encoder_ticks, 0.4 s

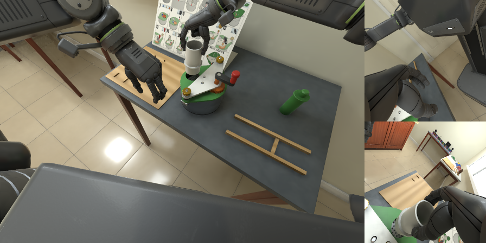R joints 106 20 -98 82 115 -54 -16, 544 50 203, 0 0 -100, 29 96 0, 46, tips 13 10 105, 20 69 106, 5 68 105, -8 35 48, -18 34 44. L joints 109 63 -95 125 133 -70 -51, 345 140 202, 0 -1 -100, 34 94 -1, 40, tips 12 -13 105, 20 -65 106, 5 -66 105, -8 -34 55, -18 -33 50. Torso joints 684. Base. Head 10 60. Camera 120 14 487, 49 9 -87, 17 -98 0
3257,2275,935,2977,3354,1431,1869,46,13,10,105,20,69,106,5,68,105,-8,35,48,-18,34,44,3290,2763,971,3471,3556,1250,1463,40,12,-13,105,20,-65,106,5,-66,105,-8,-34,55,-18,-33,50,684,0,0,2048,2163,2731

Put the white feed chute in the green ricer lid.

3241,2276,930,2986,3340,1448,1871,32,14,22,104,19,64,106,5,61,104,-8,35,48,-18,34,44,3290,2763,971,3471,3556,1250,1462,40,12,-13,105,20,-65,106,5,-66,105,-8,-34,55,-17,-33,49,684,0,0,2048,2163,2731
